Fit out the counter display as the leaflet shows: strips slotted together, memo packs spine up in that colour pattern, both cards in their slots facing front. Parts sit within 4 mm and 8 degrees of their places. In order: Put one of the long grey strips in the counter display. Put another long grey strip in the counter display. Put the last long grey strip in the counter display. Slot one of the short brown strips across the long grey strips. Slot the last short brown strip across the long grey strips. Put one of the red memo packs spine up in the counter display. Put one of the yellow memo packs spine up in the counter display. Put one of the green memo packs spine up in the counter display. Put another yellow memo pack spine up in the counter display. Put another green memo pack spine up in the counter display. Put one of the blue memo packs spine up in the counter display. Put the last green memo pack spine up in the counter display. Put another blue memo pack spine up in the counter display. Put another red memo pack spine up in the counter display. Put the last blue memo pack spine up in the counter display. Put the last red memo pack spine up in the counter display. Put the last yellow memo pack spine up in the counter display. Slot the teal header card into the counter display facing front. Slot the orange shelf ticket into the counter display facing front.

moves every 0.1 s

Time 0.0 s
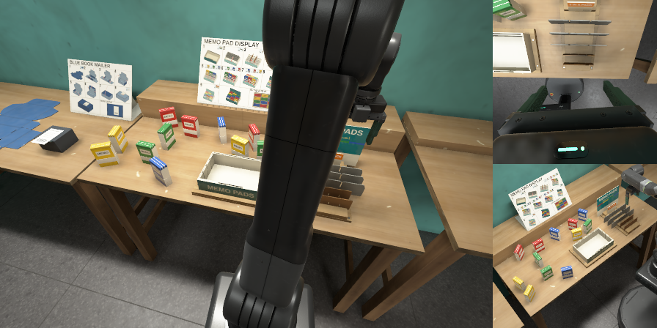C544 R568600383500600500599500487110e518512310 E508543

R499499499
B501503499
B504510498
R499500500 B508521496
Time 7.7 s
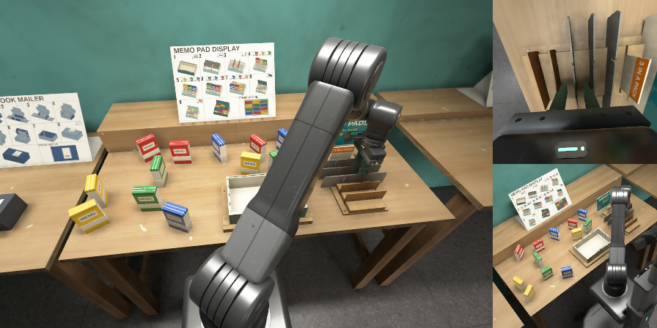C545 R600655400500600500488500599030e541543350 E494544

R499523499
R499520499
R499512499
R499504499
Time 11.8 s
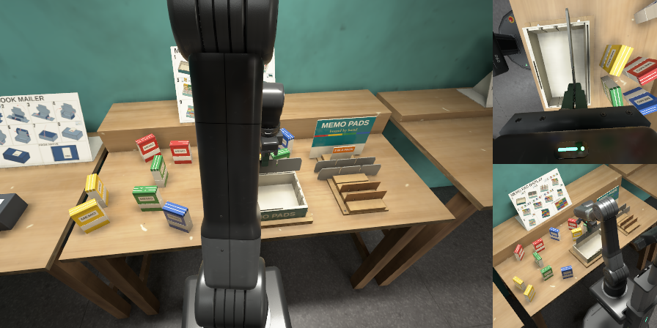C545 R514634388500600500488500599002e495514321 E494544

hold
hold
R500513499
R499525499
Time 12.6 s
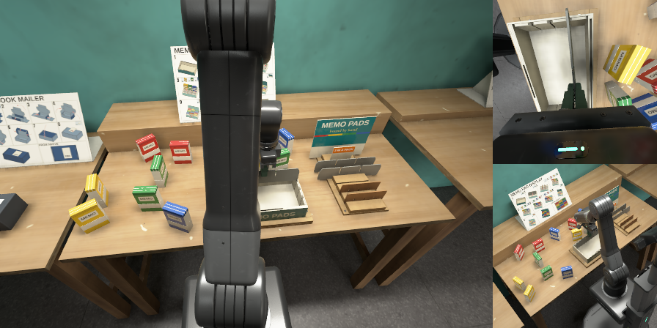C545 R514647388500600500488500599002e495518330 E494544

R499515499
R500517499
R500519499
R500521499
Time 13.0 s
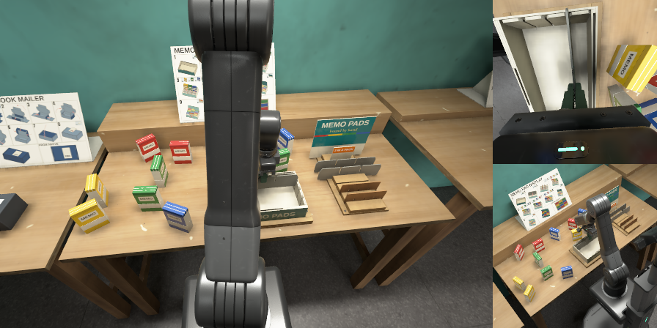C545 R514655388500600500488500599002e496520336 E494544

R500521499
R500519499
R500511499
hold
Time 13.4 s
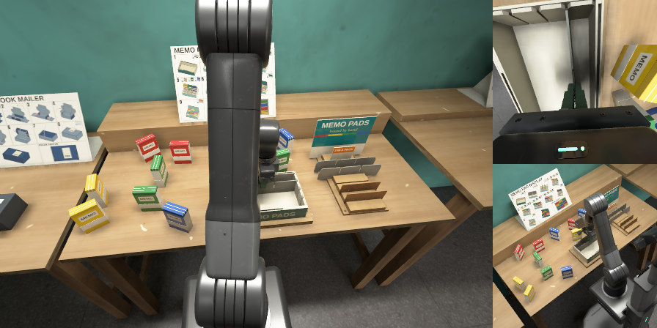C545 R514661388500600500488500599002e496524343 E494544

hold
R499500499500499500512
hold
hold
hold
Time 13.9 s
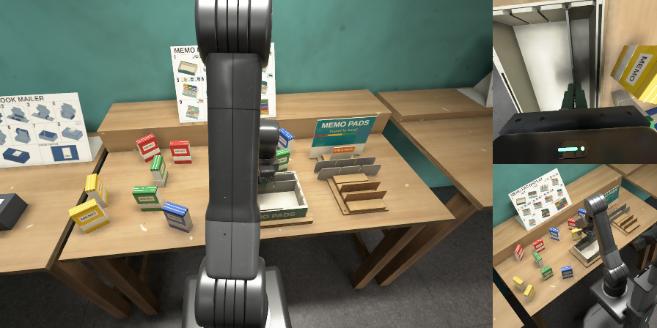C545 R514661388500600500488500599002e496524343 E494544

hold
hold
R500492499
R500480499
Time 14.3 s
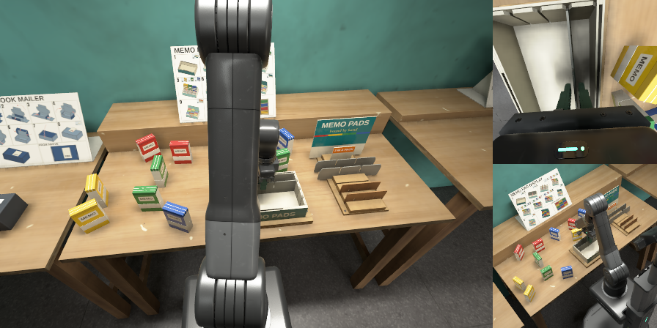C545 R514661388500600500487500599014e496524342 E494544

R504470500
R510465502
R521472505
R535485508
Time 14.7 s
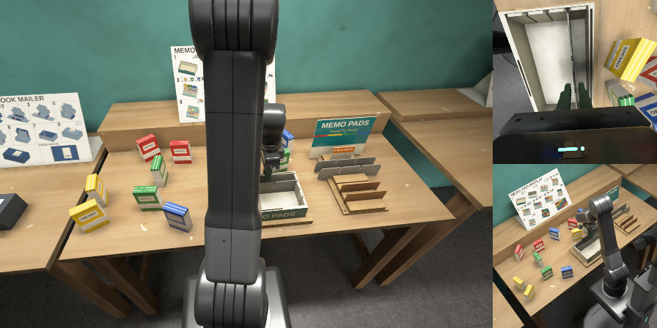C545 R518648389500600500487500599014e498519333 E494544

R545496511500500500516
R550500512
R551500512
R551500512
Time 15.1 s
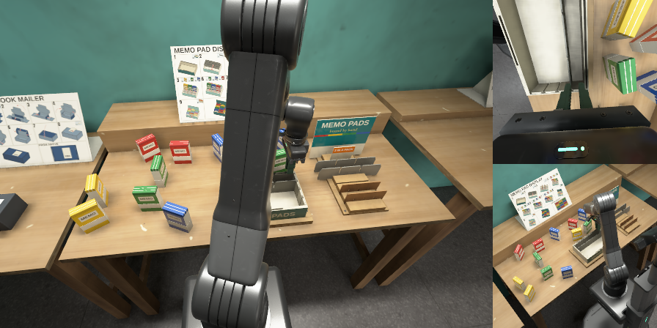C545 R539647395499600500487500599022e507522338 E494544

R550500512
R550500512
R551500512
R551499512
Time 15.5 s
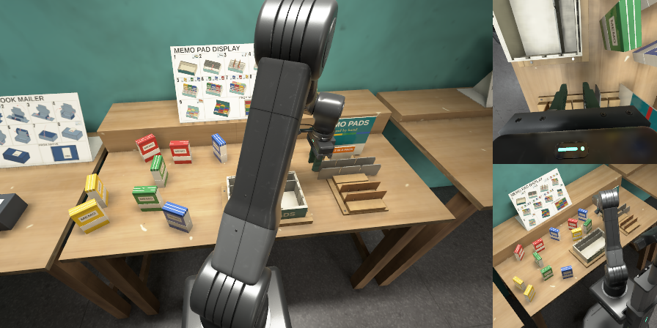C545 R558647400499600500487500599030e518528344 E494544

R550499512
R550500512
R550500512
R550499512
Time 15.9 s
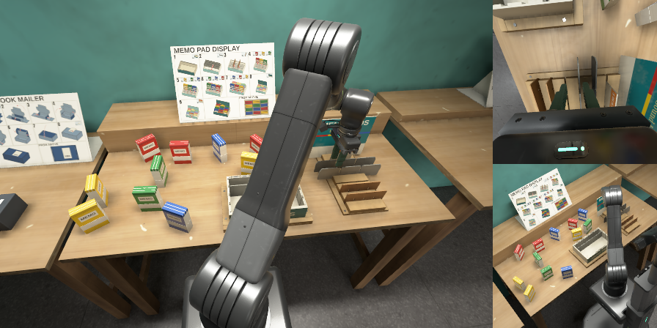C545 R583647406499600500487500599030e530537350 E494544

R545499510
R535500508
R522499505
R509499502
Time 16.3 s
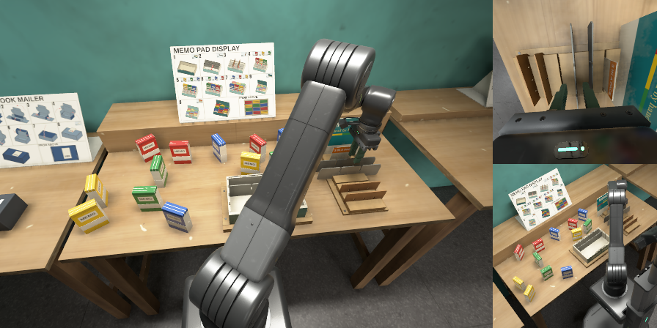C545 R598647410499600500487500599030e539545354 E494544

hold
hold
R499499499
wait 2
R499498499
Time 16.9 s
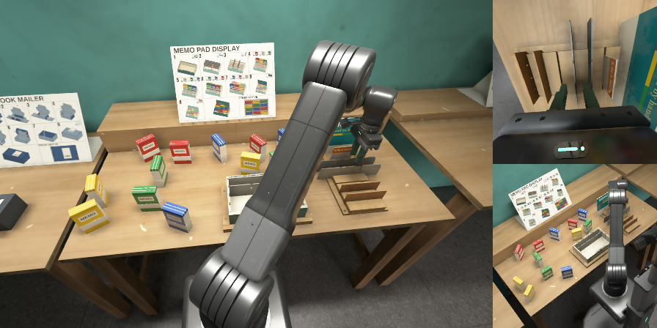C545 R599647411500600500487500599030e539545354 E494544

hold
hold
hold
R499509499
R499518498
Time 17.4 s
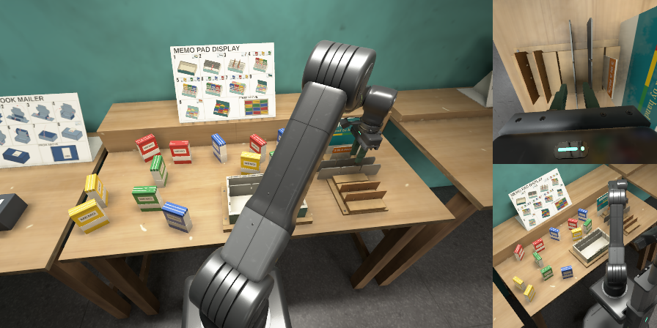C545 R599649411500600500487500599030e540546354 E494544

R499523499
R499522499
R499523499
R499521499
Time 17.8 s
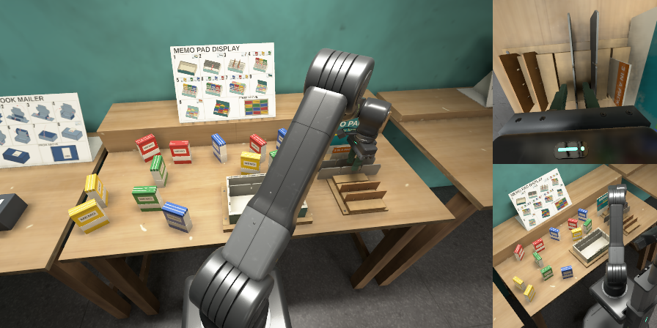C545 R599659410500600500487500599030e542550357 E494544

R499512499
hold
hold
R499499499500501499470
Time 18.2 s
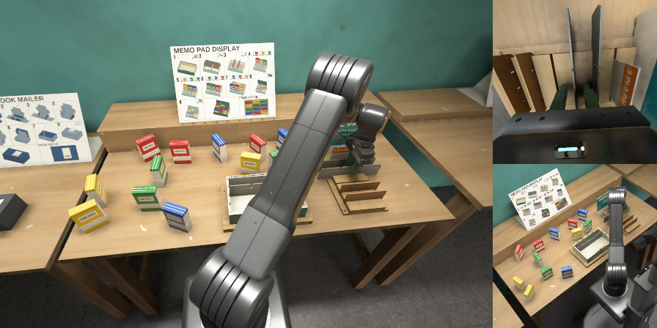C545 R599662410500600500487500599030e542551358 E494544

R499499499
R499499499500500500500
hold
hold
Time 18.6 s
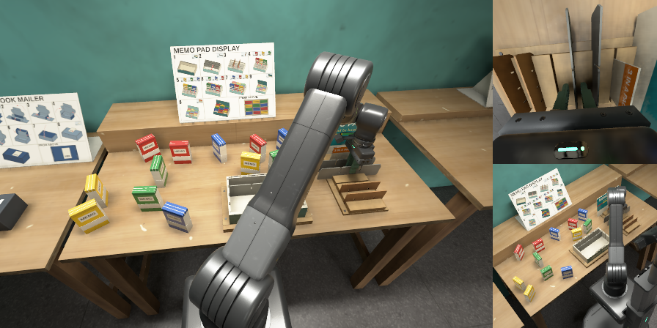C545 R599662410500600500488500599012e542551358 E494544

hold
R499496499
R499486499
R497474498
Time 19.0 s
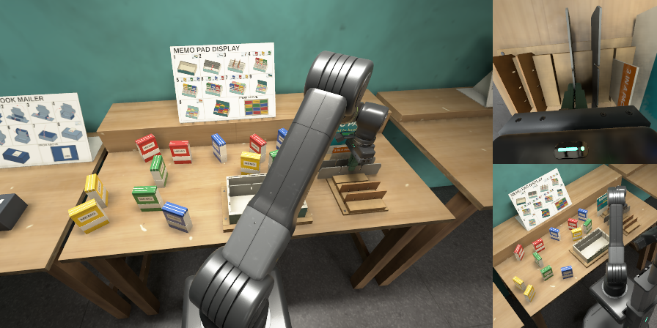C545 R599660410500600500488500599002e542550357 E494544

R488468495
R478468491
R467472487
R459476484
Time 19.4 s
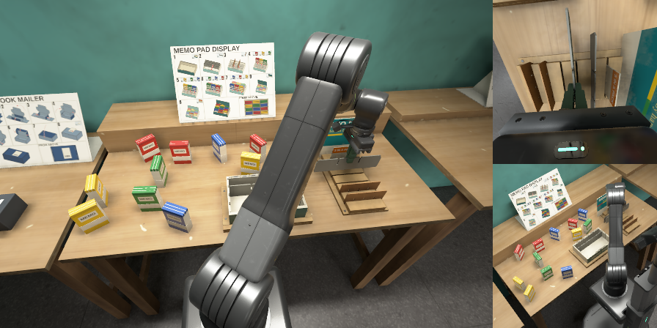C545 R592649408500600500488500599002e534540351 E494544

R455480483
R454484483
R453489482
R451491481
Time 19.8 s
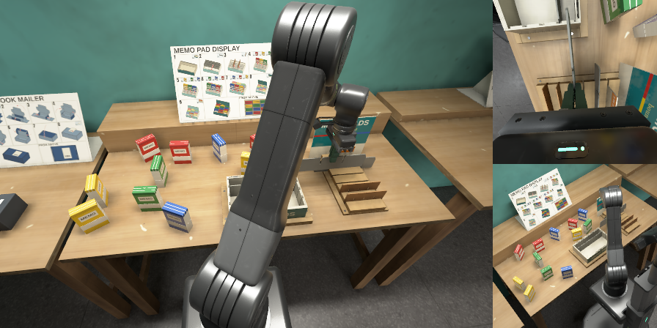C545 R571641400500600500488500599002e522528342 E494544

R450492481
R449493481
R449493481
R449493481
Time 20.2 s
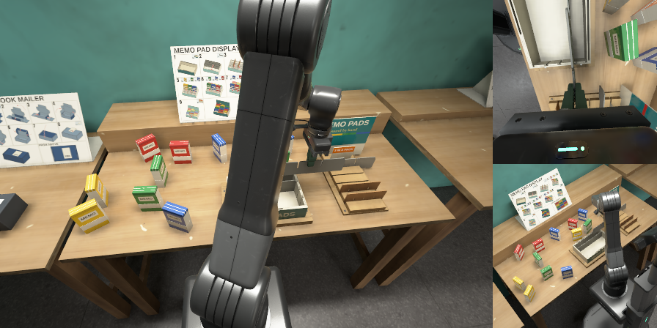C545 R550638392501600500488500599002e510520333 E494544

R449493481
R449493481
R450493481
R452493481
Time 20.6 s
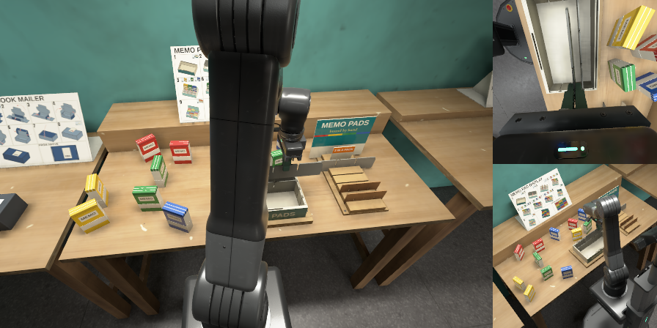C545 R528635384501600500488500599002e500515321 E494544

R459494484
R469496488
R483498494
hold
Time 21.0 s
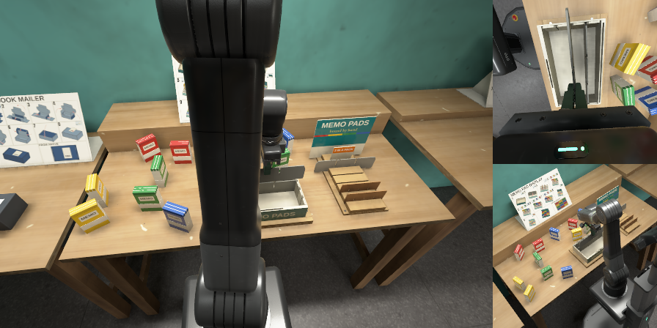C545 R515634379500600500488500599002e495512314 E494544

hold
hold
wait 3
R500500500
hold
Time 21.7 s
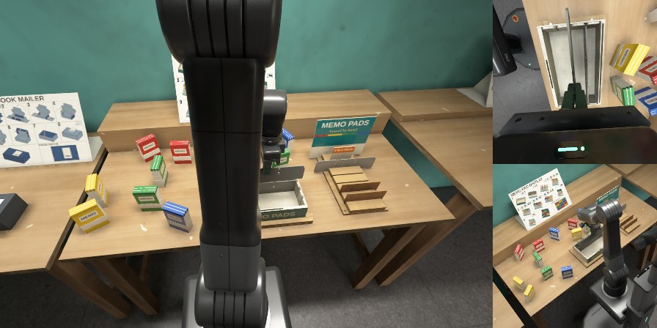C545 R515634379500600500488500599002e495512314 E494544

hold
hold
R500513499
R500525499
R500527500
